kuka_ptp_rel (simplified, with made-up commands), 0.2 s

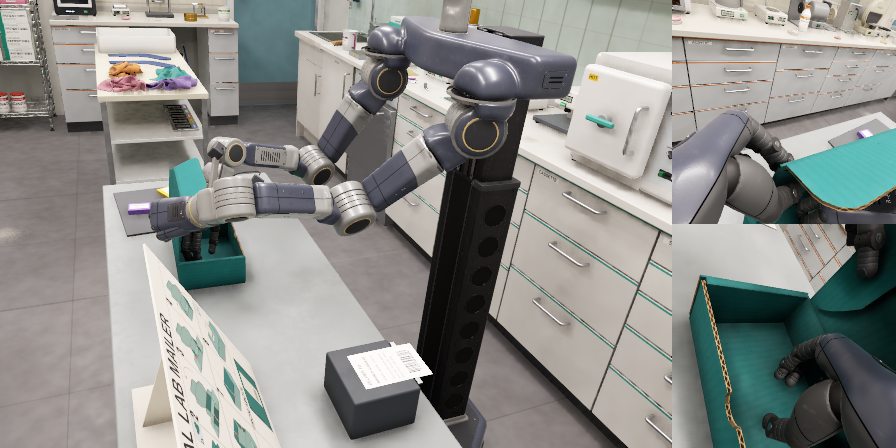R joints 9 37 -34 75 32 -71 -19, 570 -28 877, 0 0 -100, 72 70 1, 38, tips 16 20 124, 24 73 125, 6 73 125, -10 40 66, -21 40 60. L joints -22 51 45 68 22 -87 -7, 631 45 1006, -12 -75 -65, -99 16 -1, 3, tips 16 -28 123, 22 -46 124, 7 -46 124, -10 -40 59, -22 -40 53. Torso joints 609. Base. Camera 692 1060 1519, -33 -83 -46, -94 34 7

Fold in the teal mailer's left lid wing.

R: GRIP(41.2)
R: SET_index({index_x 0.1, index_y 1.1, index_z -0.3})
L: GRIP(5.9)
L: SET_thumb({thumb_x 0.3, thumb_y 6.6, thumb_z 1.2})
L: SET_index({index_x 1.9, index_y -5.4, index_z 1.3})
L: SET_middle({middle_x 0.9, middle_y -4.4, middle_z 1.4})
